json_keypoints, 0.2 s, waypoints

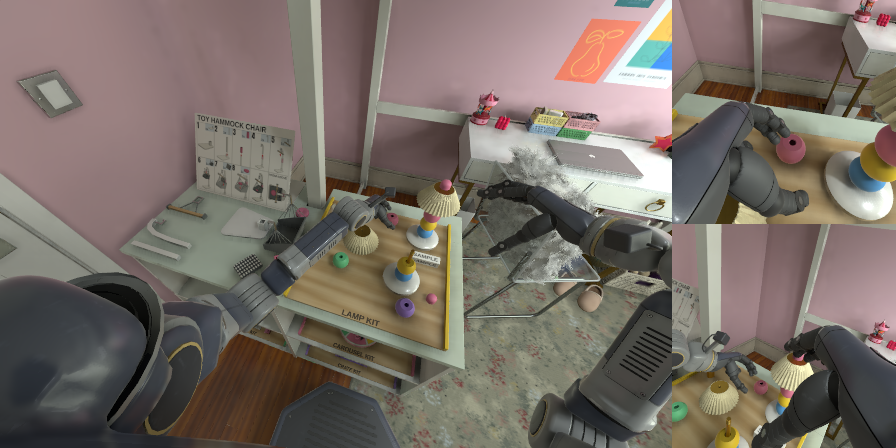R 475 -152 342, 17 58 -79, 89 25 38, 96, tips 15 -12 123, 21 106 124, 4 106 125, -13 107 122, -28 104 102. L 656 31 104, 25 -62 -74, -92 -39 1, 64, tips 15 -7 125, 24 -86 125, 6 -86 125, -10 -41 66, -21 -39 59. Base. Camera 95 37 677, 63 20 -75, 31 -95 1
{"right": {"points": [454.0, -221.5, 437.4, 423.2, -166.2, 320.1, 526.5, -137.0, 364.1], "thumb": [15.0, -12.0, 123.1], "index": [21.1, 105.6, 124.2], "middle": [4.0, 106.3, 125.3], "ring": [-12.5, 106.7, 121.6], "little": [-28.1, 104.4, 102.2]}, "left": {"points": [625.5, 105.4, 193.7, 617.4, 14.7, 105.1, 694.2, 47.5, 103.9], "thumb": [14.8, -7.4, 124.5], "index": [24.0, -85.9, 125.4], "middle": [6.5, -86.0, 125.5], "ring": [-9.7, -40.5, 66.1], "little": [-21.5, -39.4, 59.2]}, "base": [0.0, 0.0, 0.000]}

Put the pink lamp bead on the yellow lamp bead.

{"right": {"points": [454.2, -221.5, 437.3, 423.3, -166.1, 320.1, 526.5, -136.8, 364.1]}, "left": {"points": [664.4, 109.8, 175.7, 657.4, 18.2, 87.9, 734.3, 50.9, 87.5], "thumb": [14.8, -7.1, 124.5], "index": [24.0, -86.1, 125.4], "middle": [6.5, -86.2, 125.5], "ring": [-9.7, -40.5, 65.8], "little": [-21.3, -39.4, 59.2]}, "base": [-0.1, 0.2, 0.000]}
